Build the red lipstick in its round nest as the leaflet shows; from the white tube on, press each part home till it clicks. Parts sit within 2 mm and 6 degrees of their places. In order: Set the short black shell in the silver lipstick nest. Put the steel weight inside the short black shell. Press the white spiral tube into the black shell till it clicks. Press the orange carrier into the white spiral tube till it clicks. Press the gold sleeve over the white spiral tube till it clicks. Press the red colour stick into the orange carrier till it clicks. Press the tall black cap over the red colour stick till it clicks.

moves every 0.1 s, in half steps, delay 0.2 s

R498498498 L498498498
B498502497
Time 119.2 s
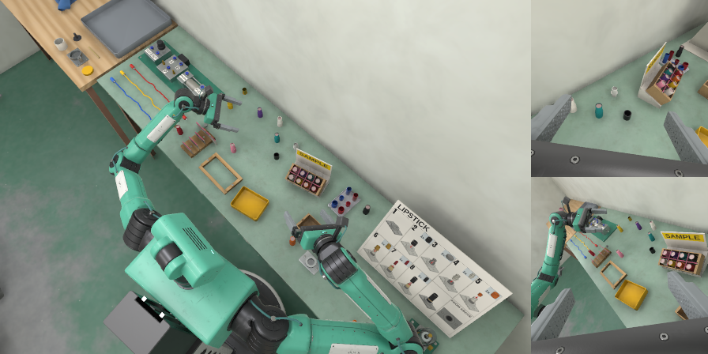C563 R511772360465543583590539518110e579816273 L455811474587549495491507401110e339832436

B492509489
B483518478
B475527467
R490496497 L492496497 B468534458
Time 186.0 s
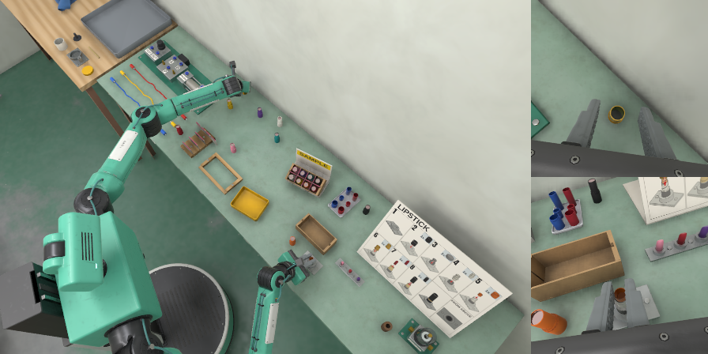C563 R520859348568558545555500417013e463858238 L451860554513576564598500481046e365807472

R501516496
R501506496
R499496496
R499490496497500504500
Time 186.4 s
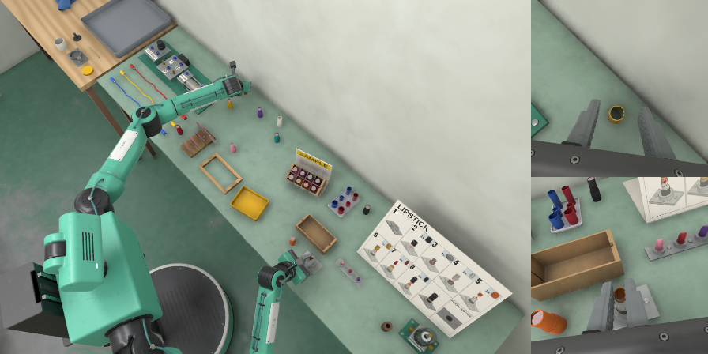C563 R521859348567560544555500417013e464858238 L451860554513576564598500481046e365807472

R498488498
R496490497
hold
hold
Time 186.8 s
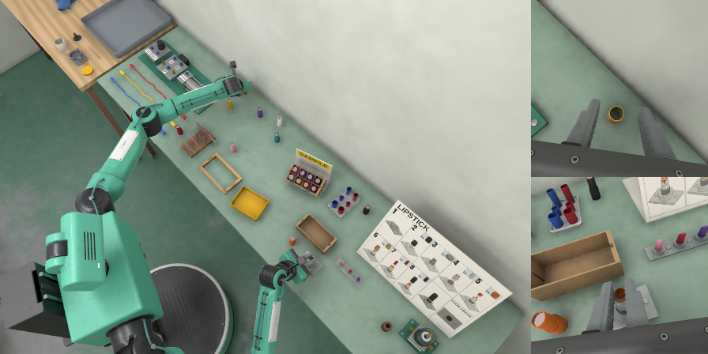C563 R521858348565562543555500417013e465857239 L451860554513576564598500481046e364807472

hold
R499502496
R499506496
R498508498
R498508498500500500517
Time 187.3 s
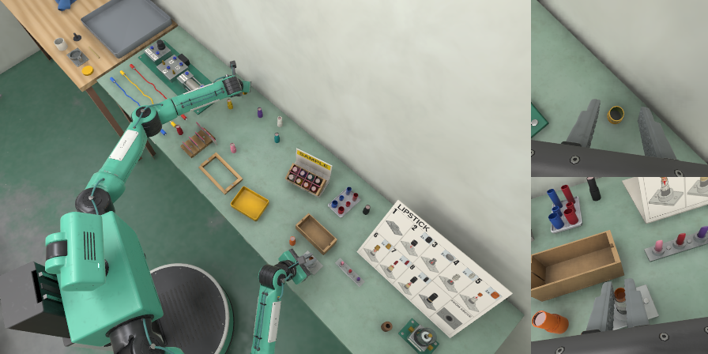C563 R521858348566562543555500417013e465857239 L451860554513576564598500481046e364807472

hold
hold
hold
hold
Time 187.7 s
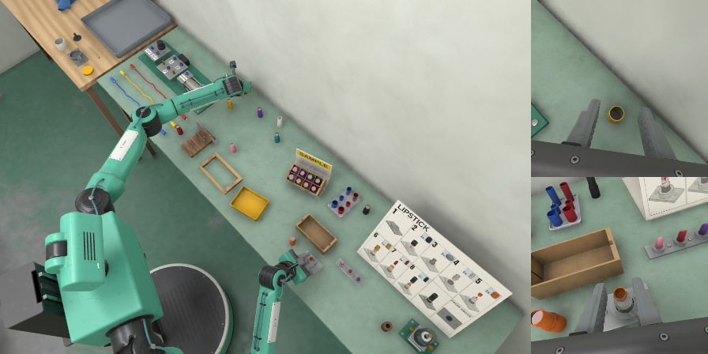C563 R521859348566562543555500417030e465857239 L451860554513576564598500481046e364807472

hold
R493492493 L498502500
R486482486 L499508504
R484470469e499494482 L499518508
R487464452500502500500 L499526508
R506468428500506500500 L499530504
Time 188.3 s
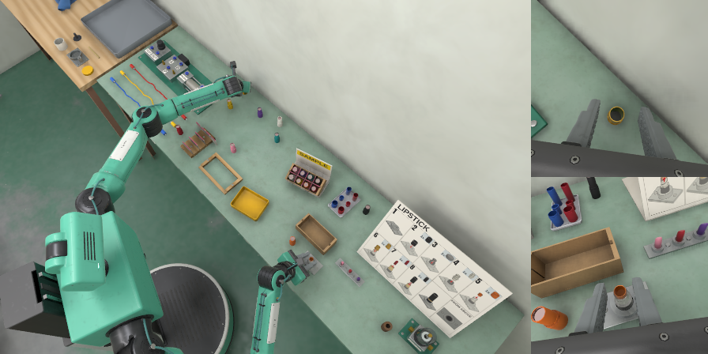C563 R519858347566562543555500417030e465857238 L451861555513576564598500481046e365807472

R528476413500512502500 L500528498
R543484407500520502500e491478446 L501522496
R547488408500524502500e490484454 L498516498
R547490408498524502500e490482456 L498510498
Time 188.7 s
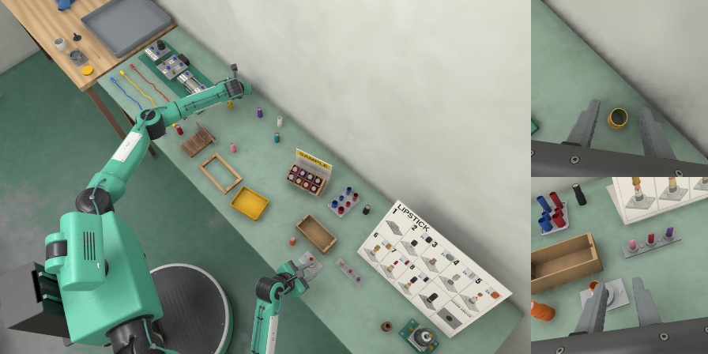C563 R521851333567562540551500414030e464852227 L452868556513576564598500481046e367810470

R548488404498526502500 L498502498500500500460
R548490404500526502500 L498498498500500500460
R547492410500524502500 L498496498500500500467
R546494420500520500500
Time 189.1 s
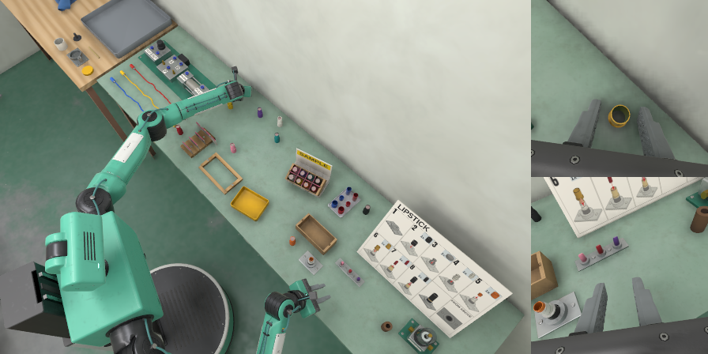C563 R531849313572563527535500406030e461848217 L451871556513576564598500481033e368811470

R544500431500516500500e493488479
R537508453e495498491
R530512474500504500500e498502500
R518508488
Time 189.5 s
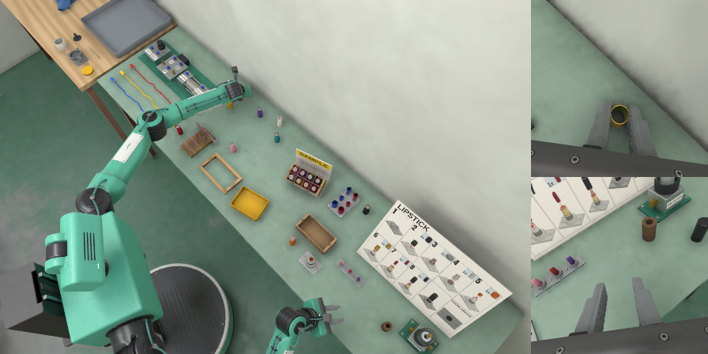C563 R541848296575564516521500402030e459843209 L451871556513576564598500481019e368811470

R506504497 L498498498
R500502500
hold
hold
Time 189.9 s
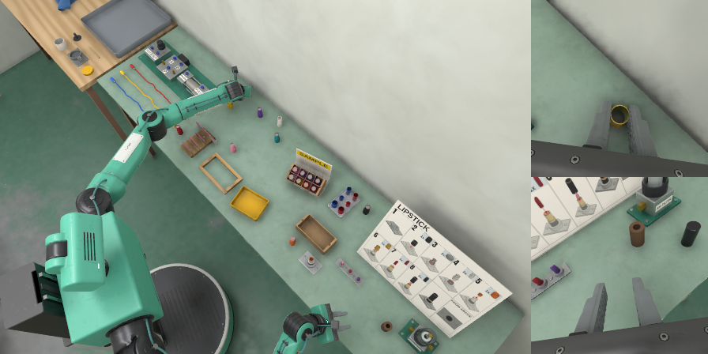C563 R546850292575564515519500402030e459843208 L451871556513576564598500481019e368811470

hold
hold
R498498500
hold
R498498500
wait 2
L499486496
L499474490
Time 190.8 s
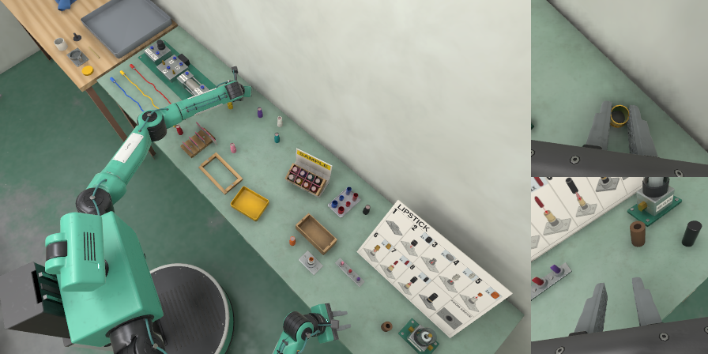C563 R546850293575564515519500402030e459843208 L451871556513576564598500481019e368811470

L500458470500502500500
L501450448500504500500
L504448426500506500500
L509448410500510500500e458476512
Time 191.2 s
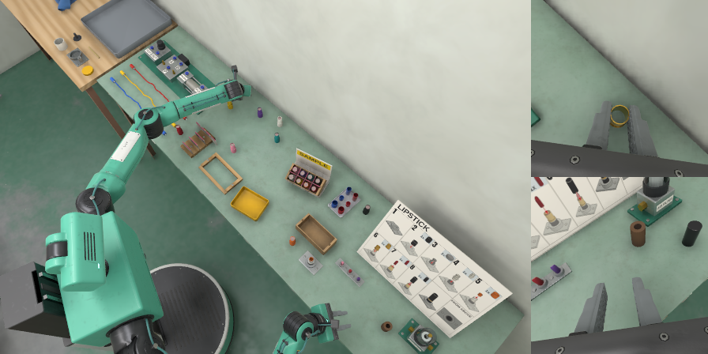C563 R546850293575564515519500402030e459843208 L452864552513576564598500480019e365809471

L512452401500512500500e462478509
L510458398500514500500e469482508
L512462397500516500500
L512464397498516500500
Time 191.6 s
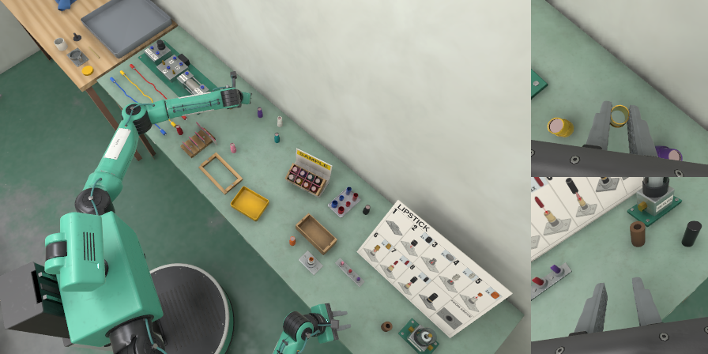C563 R546850293575564515519500402030e459843208 L454854533518575563596500472019e355805474

L515466395498516500500
L515468393500518500500
L515470391500520500500
L517472391500520502500
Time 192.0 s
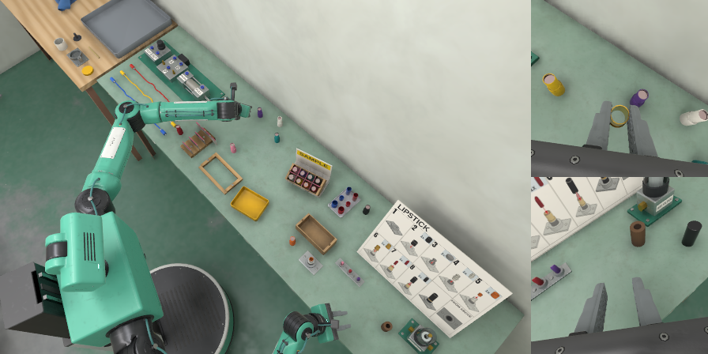C563 R546850293575564515519500402030e459843208 L457847511526575560592499461019e349802475

L519476394500522502500
L519478392498522500500e518490499
L520480390498522500500
L521482390500522500500
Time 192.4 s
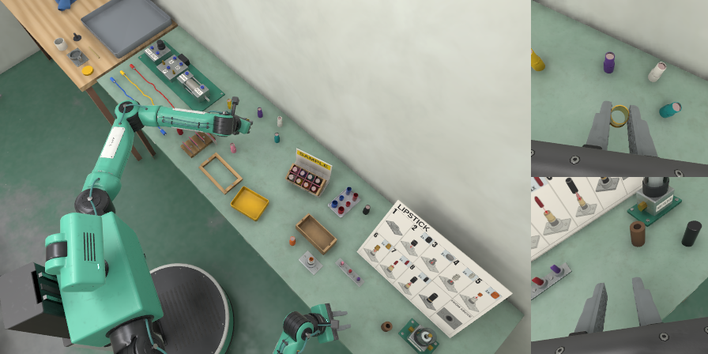C563 R546851293575564515519500402030e459843208 L461841485536575555584500445019e350801475

L523488392500524500500
L525490390500524500500
L525492390500524500500
L525492390500524500500
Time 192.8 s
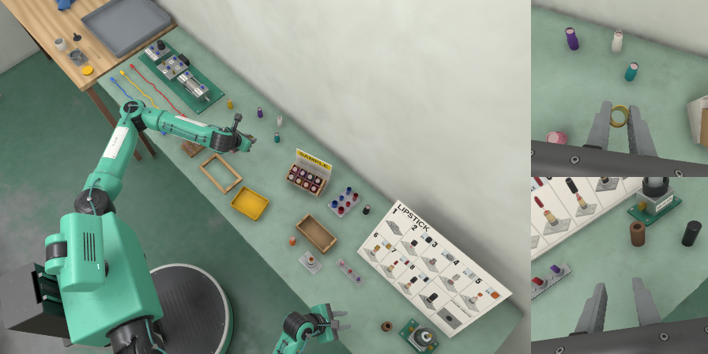C563 R546851293575564515519500402030e459843208 L466838461545575548573500432019e357801474

L527496391500524500500
L529498391498524500500
L529502393498524500500e564500479
L531504395500522500500
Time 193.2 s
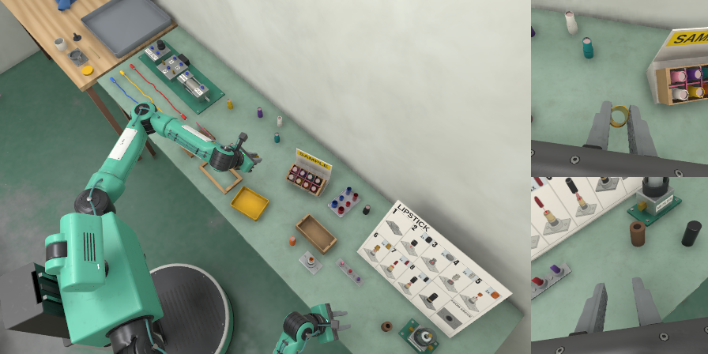C563 R546851292575564515519500402030e459843208 L472837440552575541561500421019e366802472

L533506394500522500500
L533506394500522500500
L533510394500524500500
L535512396500522500500
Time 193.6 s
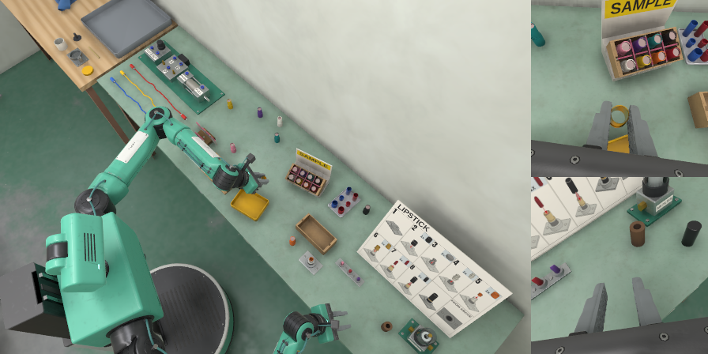C563 R546851292575564515519500402030e459844208 L479839418557576531548500412019e380802467

L537512396500522498500
L539514396500520498500
L538516398498520500500
L539518396498518500500
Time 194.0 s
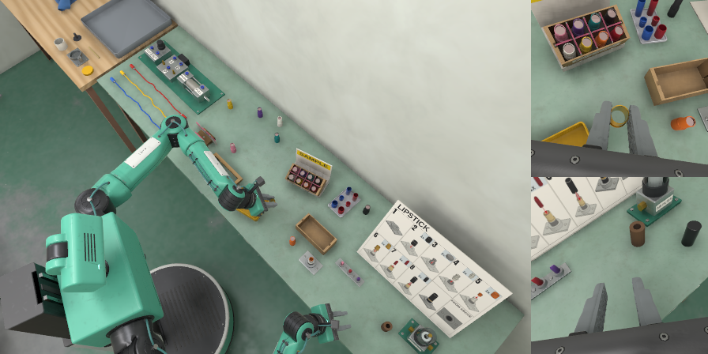C563 R546851292575564515519500402030e459844208 L487842395562575522533500405019e395805458

L538518398500518500500
L540518401500516500500
L542520403500516498500
L542522405500514498500
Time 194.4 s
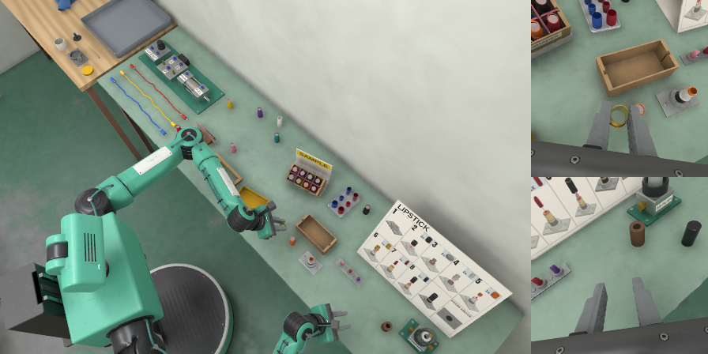C563 R546851292575564515519500402030e459844208 L496846373564576513520500402019e409808446

L538520414500512500500
L537518426498510500500
L531516450
L525514465500504498500
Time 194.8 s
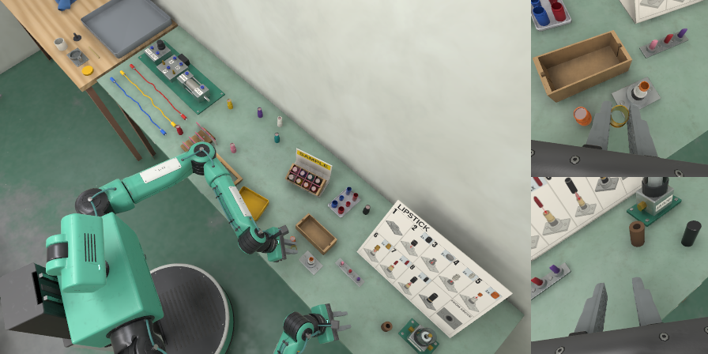C563 R546851292575564515519500402030e459844208 L505851353565576507510500401019e421810431

L515508482500502498500
L505502495
L500498500
hold
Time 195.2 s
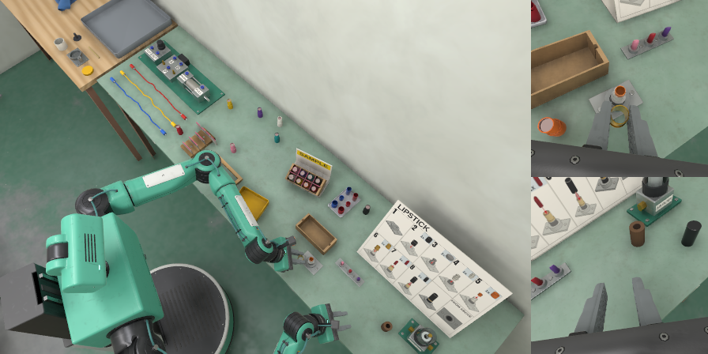C563 R546851292575564515519500402030e459844208 L510854346565575505508500400019e425812423

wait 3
L496498501
L495498503
hold
hold
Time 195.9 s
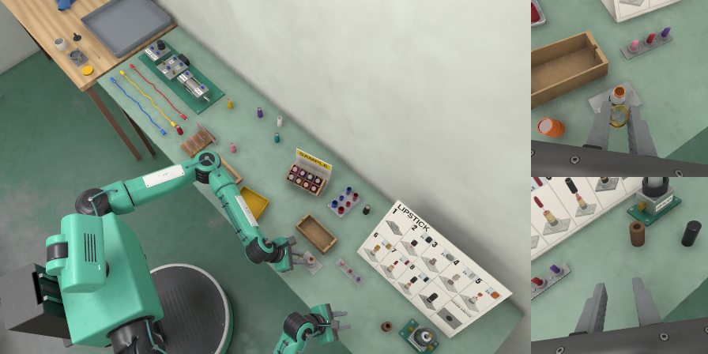C563 R546851292575564515519500402030e459844208 L510854346566575505508500400019e425812423

hold
L504498503
L510498501
L518498502
L524498503
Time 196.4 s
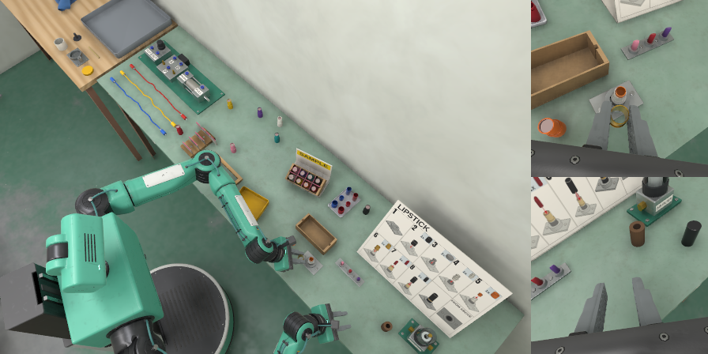C563 R546851292575564515519500402030e459844208 L511854347566575505508500400019e425812423

L526500504
L524500503
L520502503
L514502502
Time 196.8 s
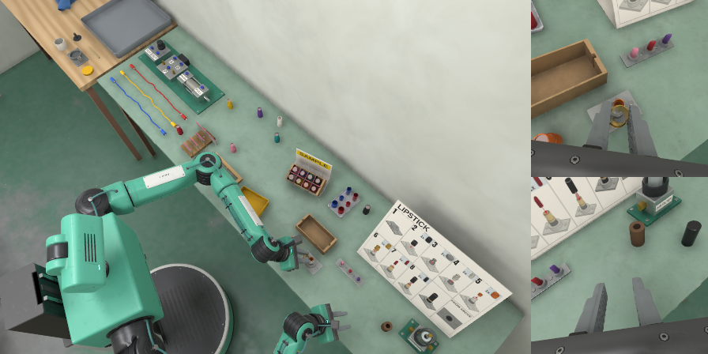C563 R546851292575564515519500402030e459844208 L517854347565575505508500400019e427812420

L506500501
L502498502
L500500502501500496500
L498504500501500492500
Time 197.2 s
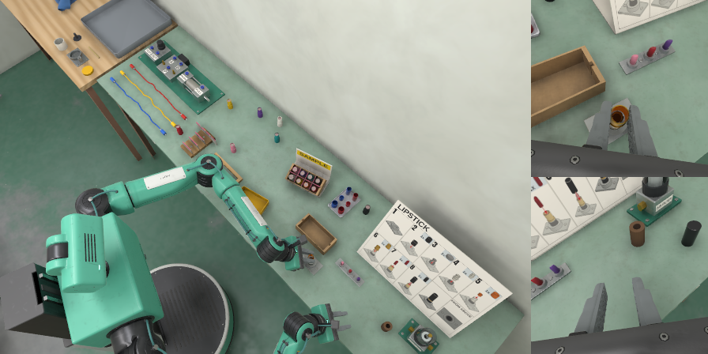C563 R546851292575564515519500402030e459844208 L520855347565575505508500400019e427812419

L496506501502500488500
L494504501500500486500
L494502501500500486500
L494502499502500488500
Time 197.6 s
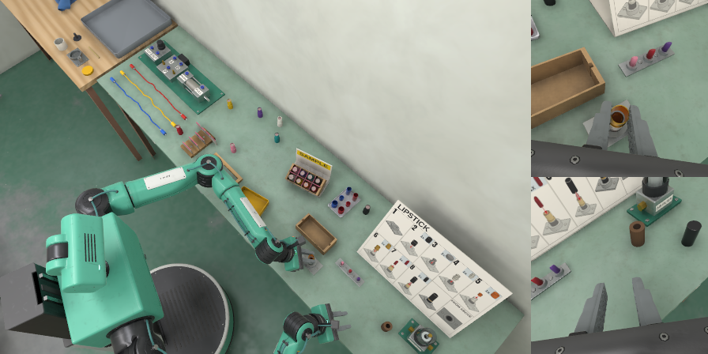C563 R546851292575564515519500402030e459844208 L520856347569572506508500400019e427813419

L496502501501500492500
L498502502
L500502502
L502504500
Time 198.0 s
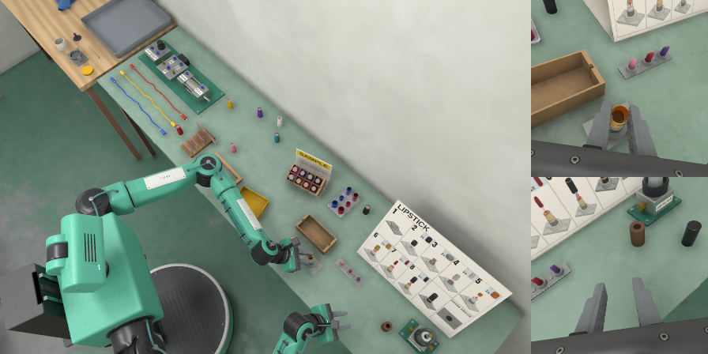C563 R546851292575564515519500402030e459844208 L519857347575566506508500400019e425816421

L504506501499500508500
L502508502498500516500
L498512502499500520500
L496516501499500520500
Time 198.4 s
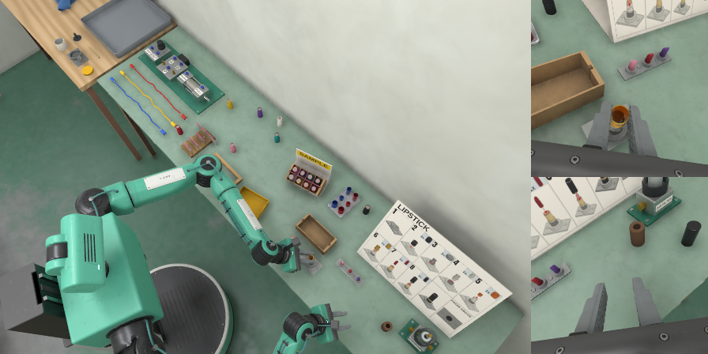C563 R546850292575564515519500402030e459844208 L520857347575566506508500400019e426815420

L498504500498500512500
hold
hold
hold
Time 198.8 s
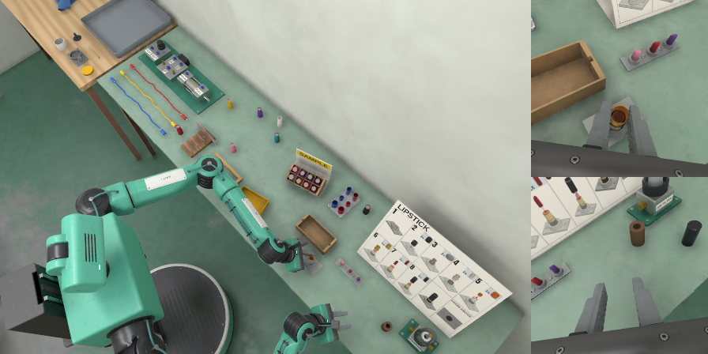C563 R546851292575564515519500402030e459844208 L520860347566575505508500400019e427814418

hold
L498506502
L498512502
L498514502
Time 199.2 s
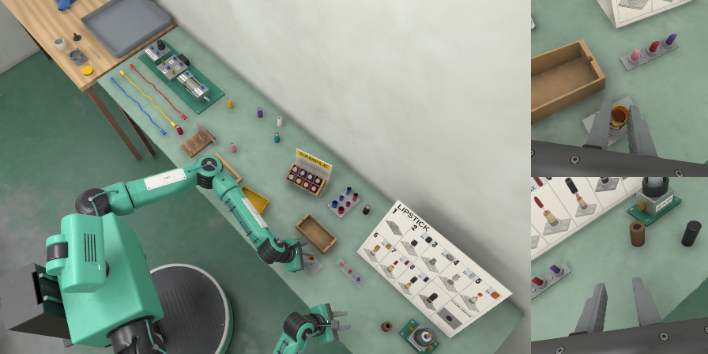C563 R546851292575564515519500402030e459844208 L520859347566575505508500400019e427814418

L498514502
L498514500
L498516502
L498522502
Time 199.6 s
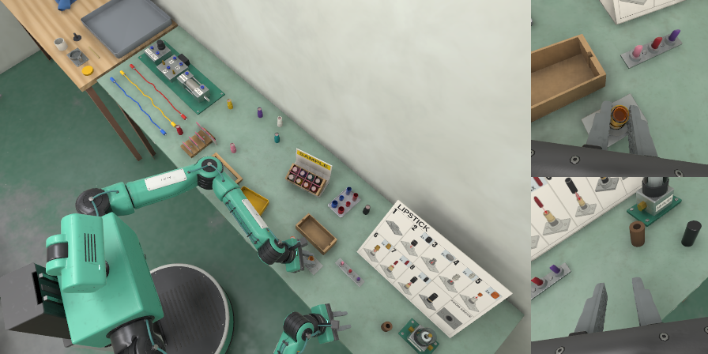C563 R546851292575564515519500402030e459844208 L520862347566575505508500400019e427816418

L498528502
L498532502
L498536502
L498540502
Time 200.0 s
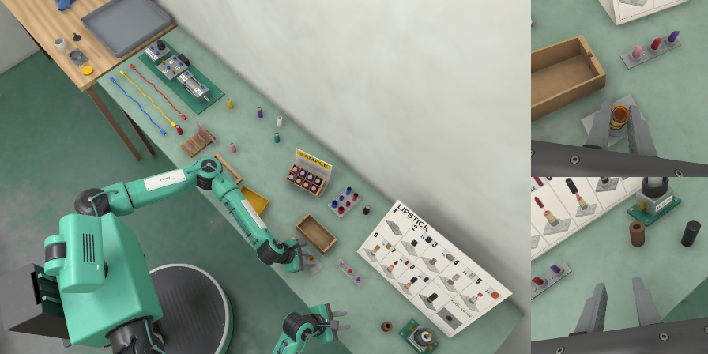C563 R545850292575564515519500402030e459844208 L520862347567574505508500400019e427816418

L498544502
hold
hold
hold
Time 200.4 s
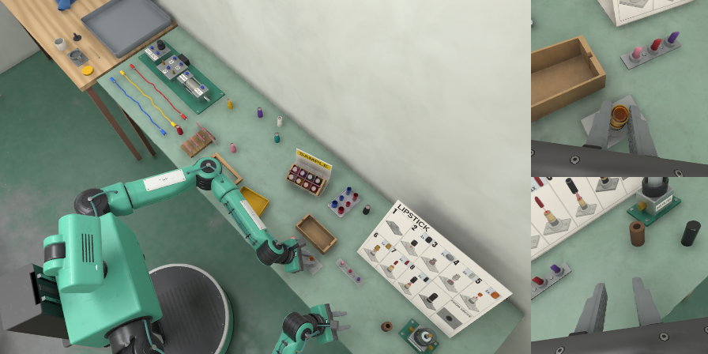C563 R545850292575564515519500402030e459844209 L520863347568573505508500400019e426817418

L498530502
L496520501
L496508501
L496498501
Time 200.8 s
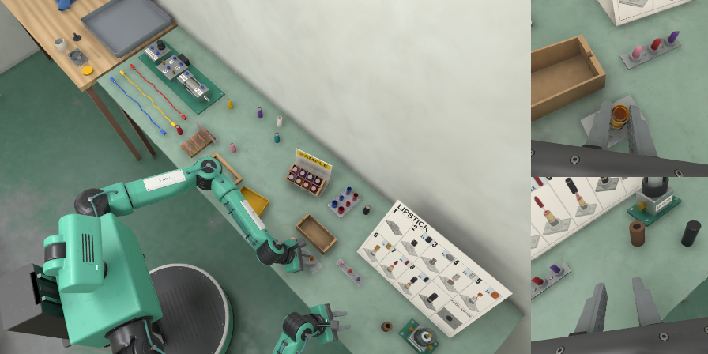C563 R546851292575564515519500402030e459844209 L520863347568573505508500400019e426817418

L496492501
L496486501
hold
hold
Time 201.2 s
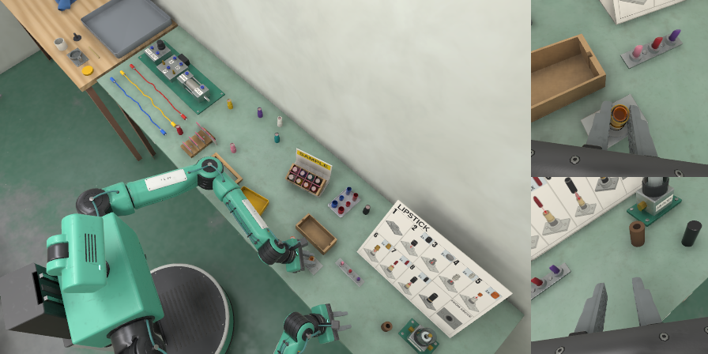C563 R546851292575564515519500402030e459844208 L520862347566575505508500400019e427816418

hold
L496502499
L496506499
L496508501
L496506501500500502517
